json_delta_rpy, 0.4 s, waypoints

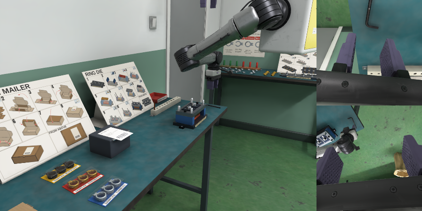R 598 -170 1394, 0 0 -100, 0 -100 0, 94. L 415 -9 926, 0 0 -100, -10 99 0, 40. Base. Camera -418 1217 1271, 69 -65 -31, -68 -73 0

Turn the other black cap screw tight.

{"right": {"position": {"x": 0.0, "y": -0.1, "z": 0.0}}, "left": {"position": {"x": 0.1, "y": -1.0, "z": 23.7}, "rotation": {"roll": 0.5, "pitch": 0.2, "yaw": 0.0}}, "base": {"forward": -0.1, "left": 0.4, "turn_left": 0.0}}
